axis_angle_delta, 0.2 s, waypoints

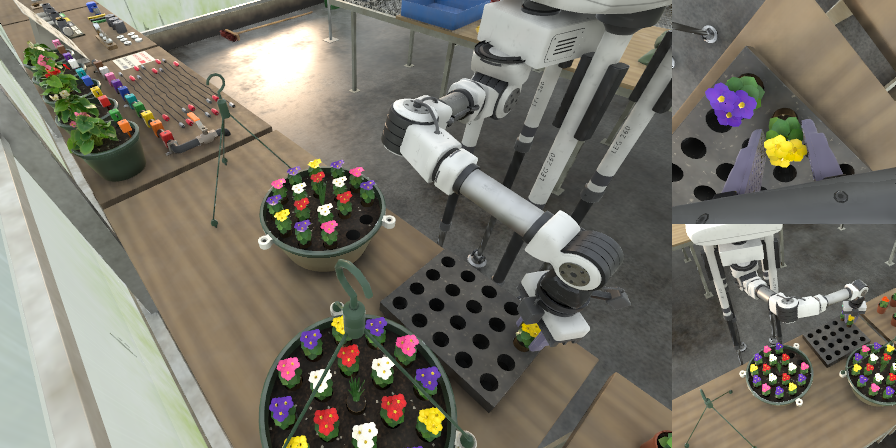R 495 487 928, -1 -1 -100, 26 97 -1, 36. Base. Camera 910 635 1557, -23 -64 -73, -92 39 -5

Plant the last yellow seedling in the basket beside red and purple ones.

position: 0.0 0.0 0.0; rotation: 0.38 -0.44 0.82 0.2; gripper: 3.0
base: -0.1 0.0 0.0
